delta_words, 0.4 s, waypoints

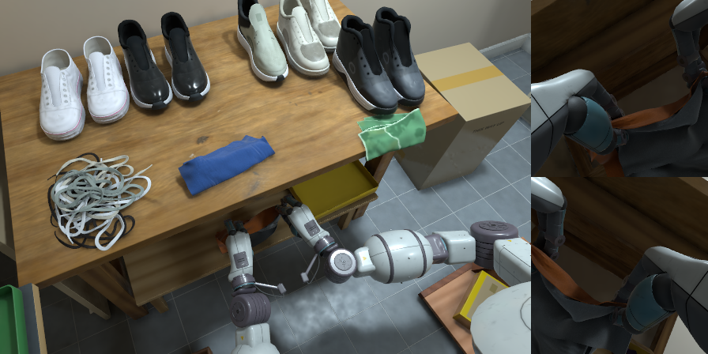R 65 990 549, -46 55 70, -30 -84 46, 0, tips 21 43 153, 30 61 155, 6 62 154. L -79 994 481, -25 55 80, 16 84 -52, 0, tips 22 -48 152, 30 -66 154, 6 -65 154. Base. Camera 1495, 1 83 56, 100 -1 0

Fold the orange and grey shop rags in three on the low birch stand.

R left 13 down 14 away 27 tipaway 2 tipleft 2 open 1t502519494i499487495m501495497 L left 14 down 14 away 28 tipaway 3 tipleft 1t501485495i499511496m501504498 B500500500
